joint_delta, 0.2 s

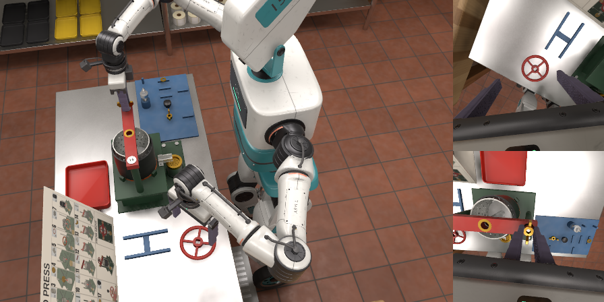R joints 120 29 -109 88 116 -88 59, 485 -142 280, 0 0 -100, -9 -100 0, 21. L joints 104 74 -93 128 100 -96 -87, 339 300 205, 0 0 -100, 62 -79 0, 128. Torso joints 387. Base. Camera 387 879 1409, -13 -56 -82, -98 22 1

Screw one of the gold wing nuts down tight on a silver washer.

R517492468502517523763492 L498500499499498502499500 T501
